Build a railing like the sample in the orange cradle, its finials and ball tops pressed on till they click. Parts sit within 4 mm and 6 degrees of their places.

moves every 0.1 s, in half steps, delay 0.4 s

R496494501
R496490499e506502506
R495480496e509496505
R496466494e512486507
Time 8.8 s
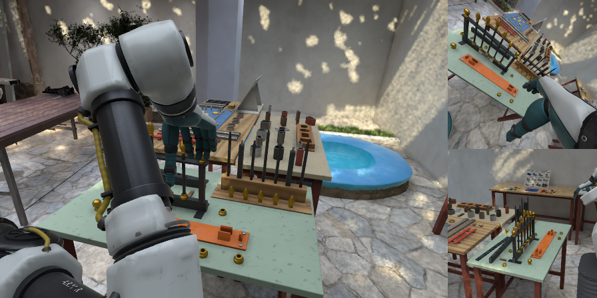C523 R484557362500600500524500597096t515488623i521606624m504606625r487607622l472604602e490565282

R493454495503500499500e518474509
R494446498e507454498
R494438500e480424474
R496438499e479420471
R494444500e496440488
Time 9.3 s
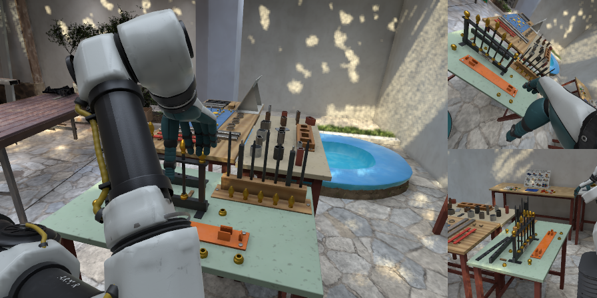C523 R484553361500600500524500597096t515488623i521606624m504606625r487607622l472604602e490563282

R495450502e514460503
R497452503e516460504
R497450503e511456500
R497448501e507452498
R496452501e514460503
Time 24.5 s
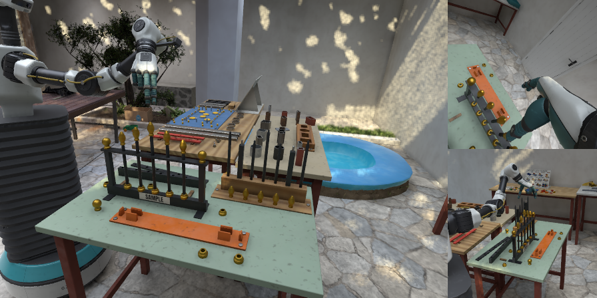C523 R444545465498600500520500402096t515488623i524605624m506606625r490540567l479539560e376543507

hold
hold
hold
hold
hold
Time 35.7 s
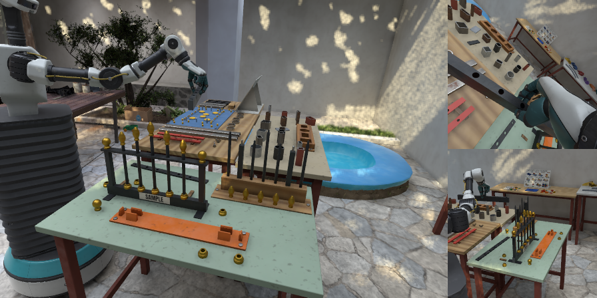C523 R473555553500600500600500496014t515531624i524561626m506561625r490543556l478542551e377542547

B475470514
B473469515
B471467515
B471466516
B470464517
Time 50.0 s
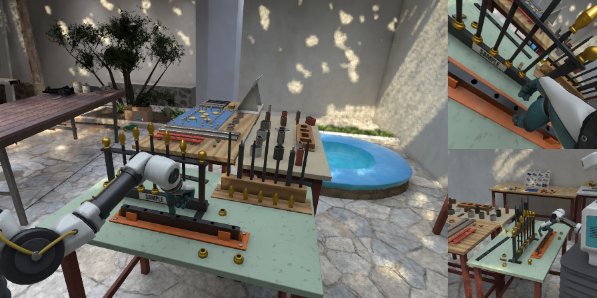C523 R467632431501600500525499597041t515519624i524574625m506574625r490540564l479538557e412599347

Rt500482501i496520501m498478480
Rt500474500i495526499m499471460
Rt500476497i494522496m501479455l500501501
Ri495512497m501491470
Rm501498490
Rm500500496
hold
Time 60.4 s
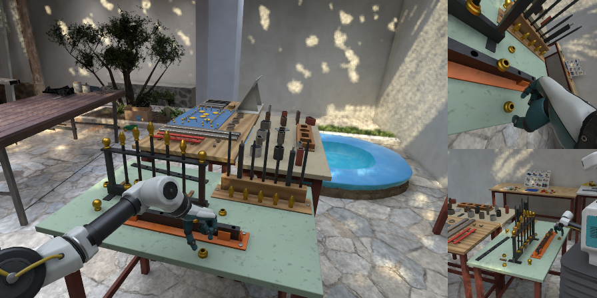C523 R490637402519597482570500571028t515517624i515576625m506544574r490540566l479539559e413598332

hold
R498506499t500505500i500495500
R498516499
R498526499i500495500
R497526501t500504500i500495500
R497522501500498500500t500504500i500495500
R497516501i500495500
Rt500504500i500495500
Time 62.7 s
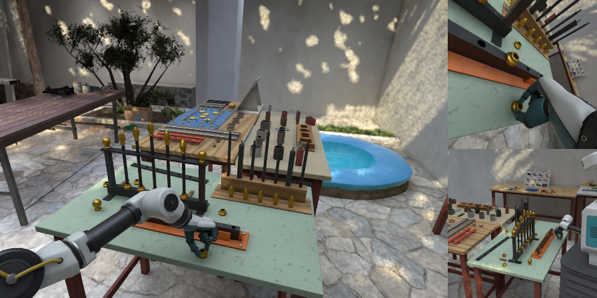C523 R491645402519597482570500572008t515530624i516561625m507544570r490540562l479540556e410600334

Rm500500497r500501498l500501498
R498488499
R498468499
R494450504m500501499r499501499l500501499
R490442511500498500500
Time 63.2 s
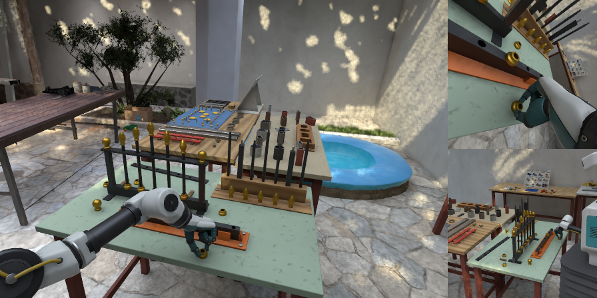C523 R491645402519597482570500572008t515530624i515561625m507544565r490540558l479540553e410600334

R478440526500496500500
R465438545500494500500t501511497r500502500
R448442560500494500500
R439444567
R437458567500498500500
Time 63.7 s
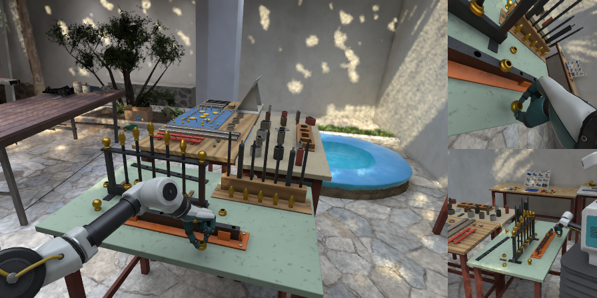C523 R490636403519597482569500572008t515530624i515561625m507545563r490542556l478542551e412598333

R440478565500496500500
R445500563500494500500
R453514559500490500500
R463520548500488500500
R476520532500490500500
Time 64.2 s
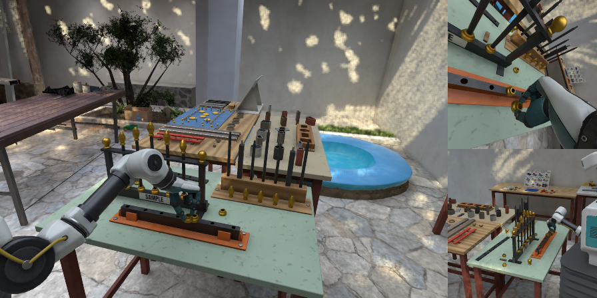C523 R477625418520597483566500575008t515530624i515561625m507545563r490543556l478542551e408602346

R485516518
R493510508
hold
R498498499
hold
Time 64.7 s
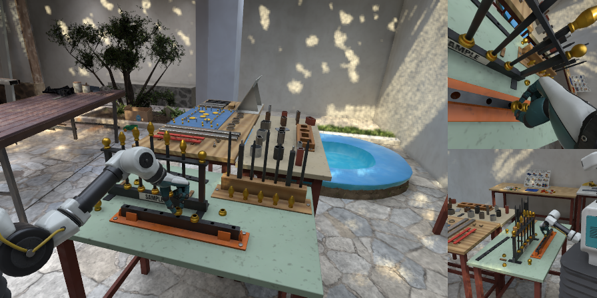C523 R468629430521597484560500580008t515530624i515561625m507545563r490543556l478542551e397606359

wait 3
R498502499
R497506501
R497508501
R497506501
R498506499
hold
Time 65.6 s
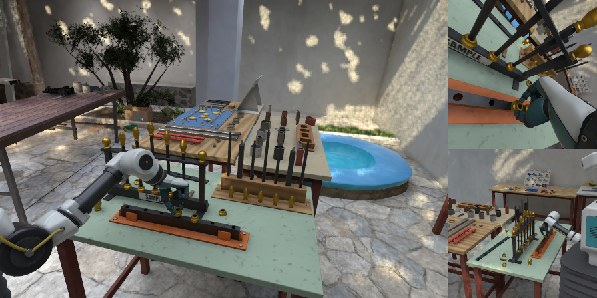C523 R468630431521597485560500580008t515530624i515561625m507545563r490543556l478542551e396607359

R498500499
R498498499
hold
hold
R498496499t501505499i501495499
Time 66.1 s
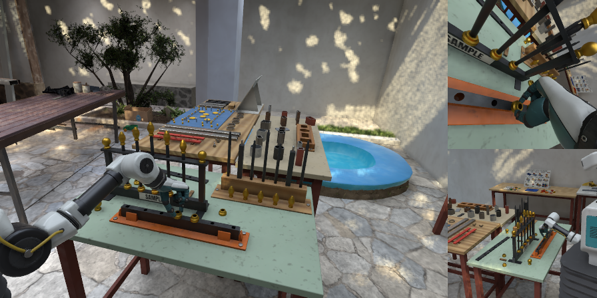C523 R468633431521597485560500580008t515530624i515561625m507545563r490543556l478542551e396607359

Rt500501500i500499500
R498494499t500498500i500502500
R498490499t500496500i500504500
R498474499t500490500i500512500m500500502r500499502l500499501
R500454500t500488500i499514500m500500504r500500504l501497503
R510430502500504500500t500492500i499510500m500500506r500499504l500499504
R523414502500510500500i500504500m499500506l500499503
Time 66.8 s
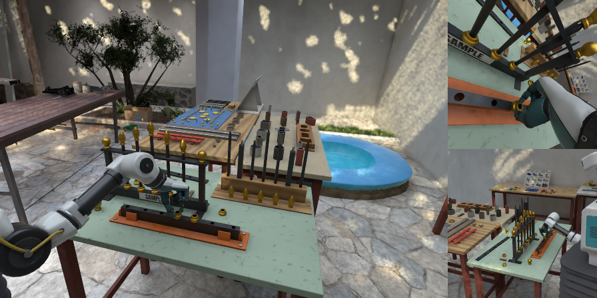C523 R468633431521597485560500580011t515528624i515563625m507545563r490543556l478542551e396607359

R533400502500514500500m499500506r500497504l500499506
R539396499500516500500m500499505r500498505
R540392495500516500500m500499504
R539392493500516500500
R537392492498516499500r500500501
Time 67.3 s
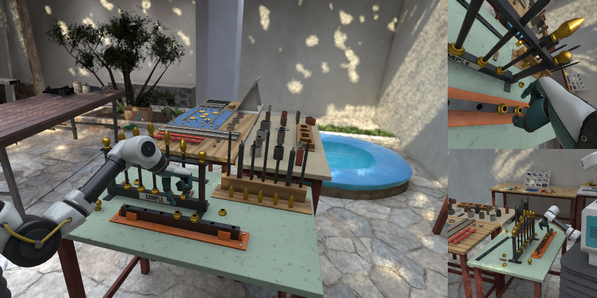C523 R471618432520597484564500577028t515517624i515576625m506545569r490542560l478540555e400604363

R537390492498516499500r500500501
R535390491500514500500
R533392491500514500500
R533390491501516498500
R531390492501516498500
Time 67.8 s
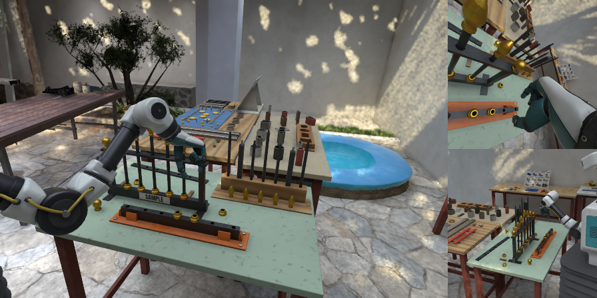C523 R481592430517597481574500567028t515517624i515576626m506544574r490540565l478539559e412592373

R525392494500514500500
R521400495498512499500
R513418498498510499500
R508440501501508498500
R502466501
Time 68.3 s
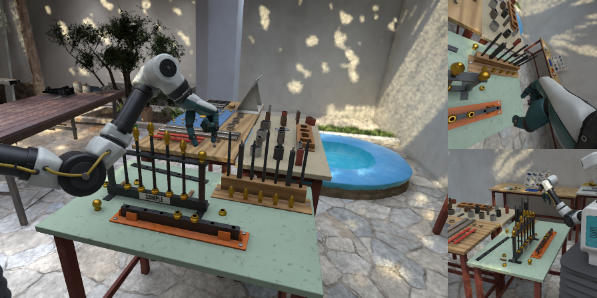C523 R490566428515597479582500557028t515517624i515576626m506544574r490540566l478539559e420574384

hold
R498496499
hold
hold
R496496499 B500504502
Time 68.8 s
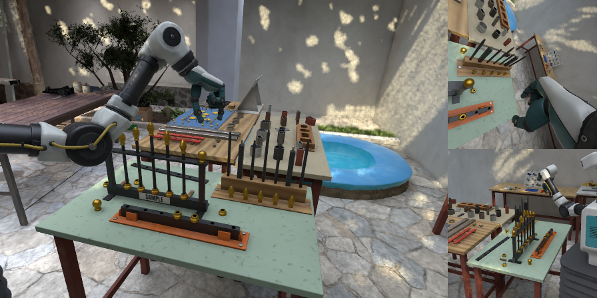C523 R493551428513597478586500552028t515517624i515576626m506544574r490540566l478539559e422559392

B501516509
B503532518
R485492507498500499500 B504546526
B504554530
B504556531
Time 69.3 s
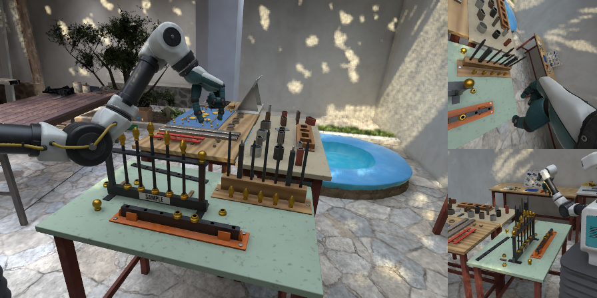C523 R493551429513597478585500552028t515517624i515576626m506544574r490540566l478539559e422559392

B503550528
B502538522
B501522513
B504511508
B511513512
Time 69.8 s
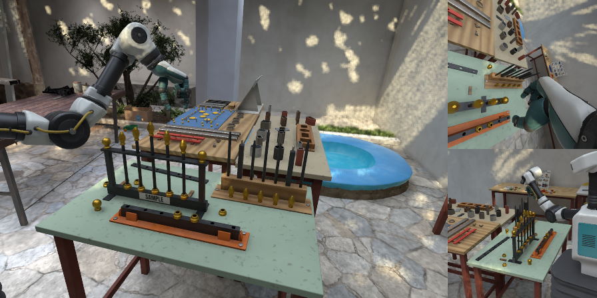C523 R462550459516596479580500560028t515517624i515576626m506544574r490540566l478539559e398559413

B519522521
B524529527
B522527524
B514517515
hold
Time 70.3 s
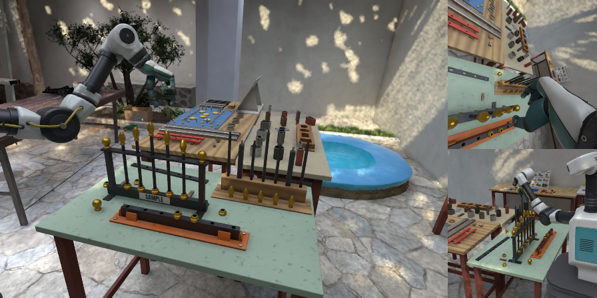C523 R452552471516597481577500564028t515517624i515576626m506544574r490540566l478539559e386559425

hold
hold
hold
hold
hold
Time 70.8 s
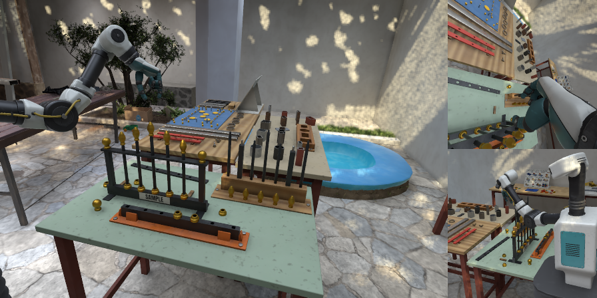C523 R436551494518596481573500568028t515517624i515576626m506544574r490540566l478539559e376559443

hold
hold
hold
R499496496
R494502500
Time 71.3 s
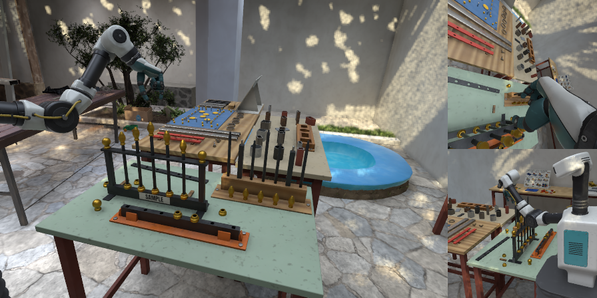C523 R437551493518597481573500568028t515517624i515576626m506544574r490540566l478539559e375559443

R485520499500504500500
R477542498500510500500
R461562501500518500500
R447574506500522500500
R431584513500524500500
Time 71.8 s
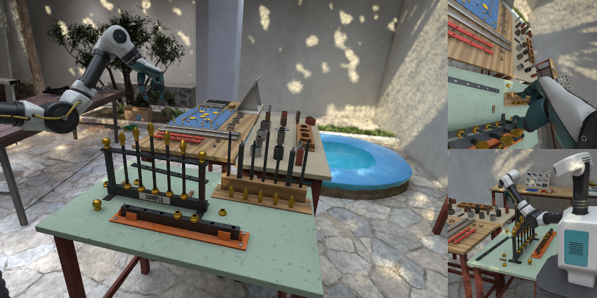C523 R438552492518597481573500568028t515517624i515576626m506544574r490540566l478539559e376559442

R424584517500524500500
R418580521500526500500
R415574522500526500500
R413574524498526499500
R413574524498528499500
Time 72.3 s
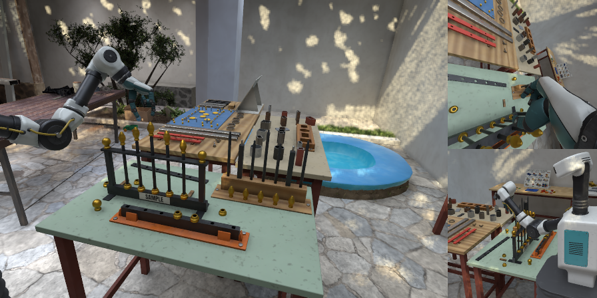C523 R426570494514597479584500555028t515517624i515576626m506544574r490540566l478539559e368573441

R413574522500528500500
R414576520500528500500
R417578517500528500500
R421582512500528500500
R428586504500530500500
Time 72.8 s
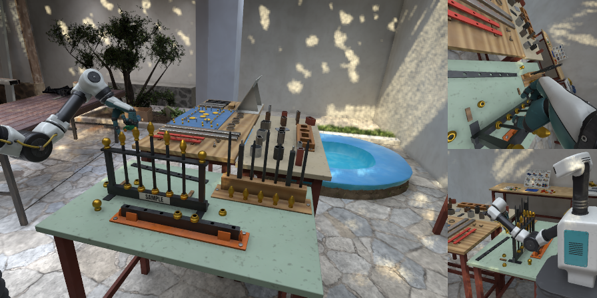C523 R405590500509597476594500534028t515517624i515576626m506544574r490540566l478539559e349584443

R436594494500530500500
R449598482500530500500
R466598471500528500500
R483586466502522501500
R495572468502516501500
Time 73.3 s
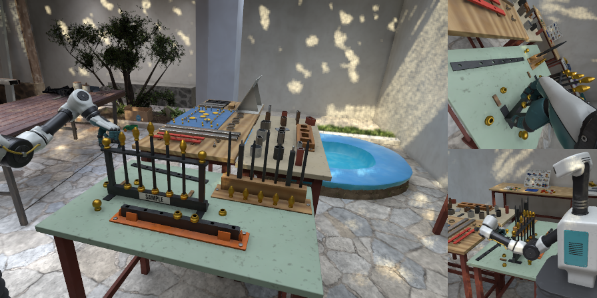C523 R385611503503597474600499509028t515517624i515576626m506544574r490540566l478539559e333589443

R501550475500510500500
R502532484
R501516492500502500500
R499508496
hold
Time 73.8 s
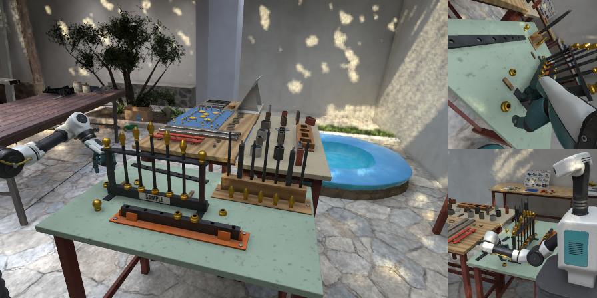C523 R380634496498597475599500490028t515517624i515576626m506544574r490540566l478539559e328595437

hold
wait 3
R499504502t501505500i500495500
R500514506
R500524506t500505500i500495500
R500526506t500504500i500495500
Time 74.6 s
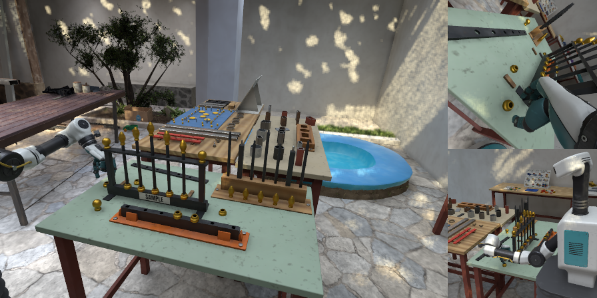C523 R380637495497597474599500488028t515517624i515576626m506544574r490540566l478539559e329597435

R499522502500500500500t500504500i500495500
R500514500t500504500i500495500
R498508499t500504500i500494500
Rt500504500i500494500
Rt500504500i500494500
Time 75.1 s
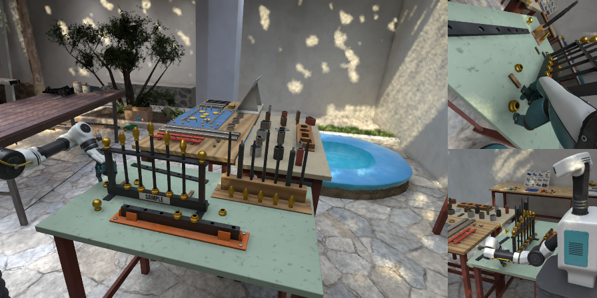C523 R380643496497597474599500488019t515523624i515570626m506544574r490540566l478539559e329596436

Rt500504500i500494500
Rt500505500i500499500
Rt500503499i501495498
Rt500507498i501491497m500500498r500500498l501500499
Rt501510497i502487496m500500497r500500497l501501497
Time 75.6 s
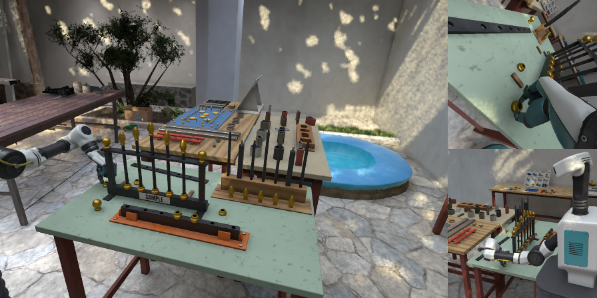C523 R380645497497597474599500488010t515528625i515563626m506544574r490540566l478539559e330596436

R499496497t501512497
Rm500500497r500500497
Rm500500497r500500497l500500498
R498486499m500500497l500500498
R498466499m500500497r500500497l500500498
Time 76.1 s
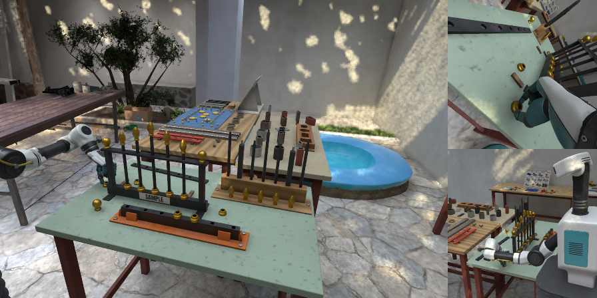C523 R380645497497597474599500488008t515529624i516560625m506544572r490540564l479539558e330596436

R498440499t501512496m500500497l501501498
R498420499500498500500m500500497r500501497l500501498
R497404497500496500500
R496392494500492500500m500500497r500501498l500500498
R495384490500488500500
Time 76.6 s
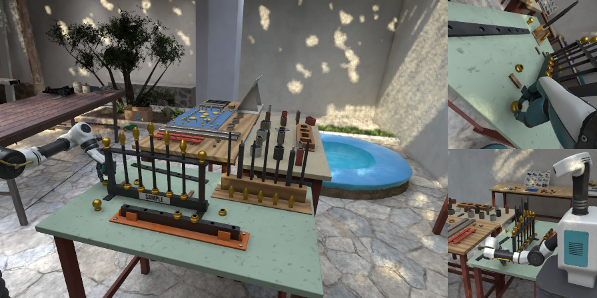C523 R380641496497597474599500488008t515529624i516560625m506544568r490540560l479540554e329596436

R497380486498482499500
R494386481498476499500t501511497m500501498r499501499l500501499
R493390478500468500500
R492406474500464500500
R491422471498460499500r500502499
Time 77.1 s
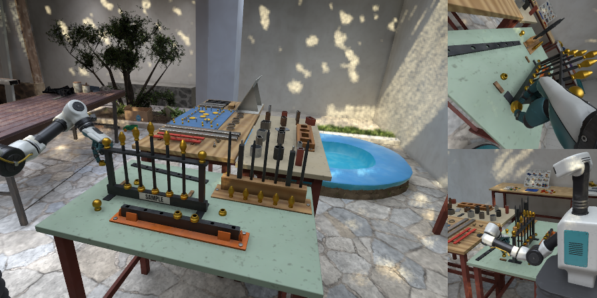C523 R380616495499597475600500495008t515530624i516560626m506544564r490541557l479541552e328594438

R492438469498460499500
R491452471500460500500
R494462470500460500500
R494472470498460499500
R495480468498460499500
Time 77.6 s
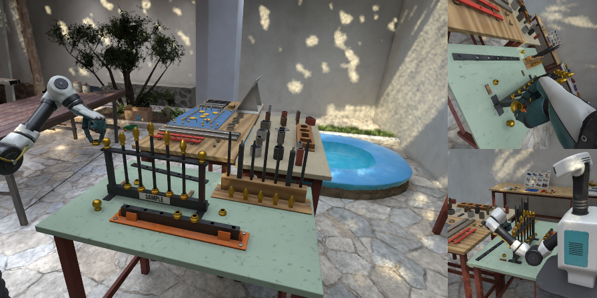C523 R379593489507597475597500524008t515530624i516560626m506545562r490543556l478542551e326593439

R495486466500460500500
R497494463500460500500
R499500461500462500500
R504512461500462500500
R509522457500462500500
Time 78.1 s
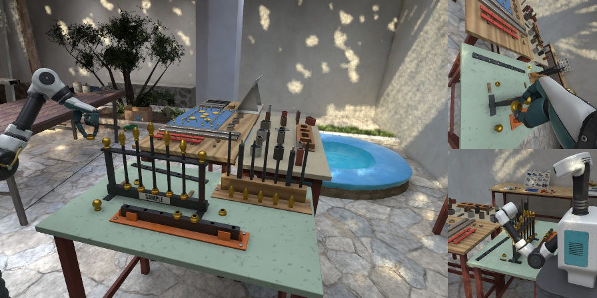C523 R379586482515597478583500556008t515530624i516560626m506545562r490543556l478542551e324596435

R518534451500464500500
R529546444500470500500
R543560441500480500500
R556568440
R565568443499504502500
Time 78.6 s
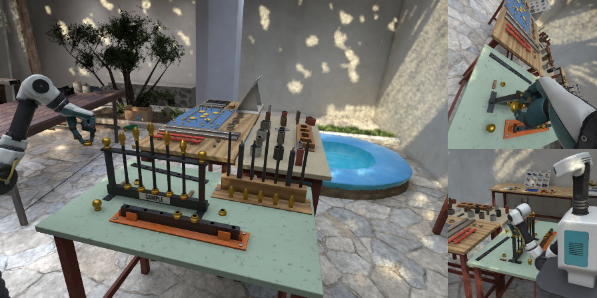C523 R380589473521597485559500581008t515530624i516560626m506545562r490543556l478542551e328604426

R572564448499516502500
R577558451502526501500
R582554455503532499500
R583550460501538498500
R581542465500540500500
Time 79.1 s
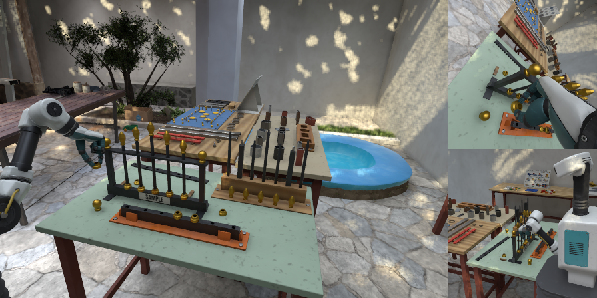C523 R394606458522596486551501586008t515530624i516560626m506545562r490543556l478542551e355611390

R579536469500540500500
R579530471501540498500
R574528472501540498500
R572524473501540498500
R566520475501536498500
